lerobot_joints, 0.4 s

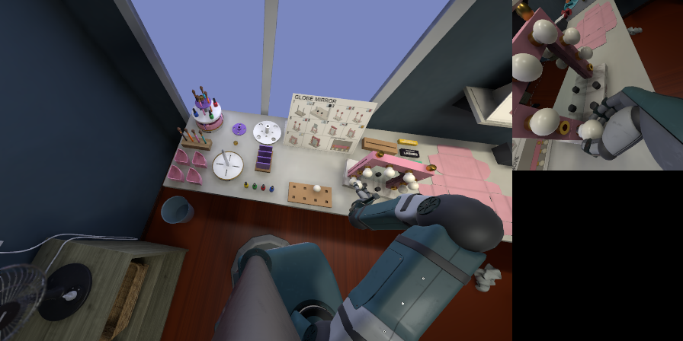R joints -40 61 115 -46 107, 483 393 121, 19 91 -37, 74 -38 -56, 29, tips 14 23 124, 24 67 125, 6 67 125. Torso joints 766. Base. Head 80 67. Camera -50 230 913, 7 38 -92, 99 -17 0
{"j1.pos": -40.1, "j2.pos": 60.9, "j3.pos": 114.6, "j4.pos": -46.4, "j5.pos": 107.1, "grip.pos": 30, "thumb_x.pos": 14.5, "thumb_y.pos": 23.2, "thumb_z.pos": 124.3, "index_x.pos": 24.4, "index_y.pos": 66.6, "index_z.pos": 125.4, "middle_x.pos": 6.5, "middle_y.pos": 67.5, "middle_z.pos": 124.7, "t1.pos": 765.9, "forward.pos": 0.0, "left.pos": 0.0, "turn_left.pos": 0.0, "pan.pos": 80.1, "tilt.pos": 67.0}

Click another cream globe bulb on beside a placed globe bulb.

{"j1.pos": -40.5, "j2.pos": 61.2, "j3.pos": 111.4, "j4.pos": -42.9, "j5.pos": 109.1, "grip.pos": 15, "thumb_x.pos": 16.5, "thumb_y.pos": 39.2, "thumb_z.pos": 120.3, "index_x.pos": 22.8, "index_y.pos": 57.1, "index_z.pos": 122.7, "middle_x.pos": 6.3, "middle_y.pos": 61.6, "middle_z.pos": 122.7, "t1.pos": 765.9, "forward.pos": 0.0, "left.pos": 0.0, "turn_left.pos": 0.0, "pan.pos": 80.0, "tilt.pos": 67.0}
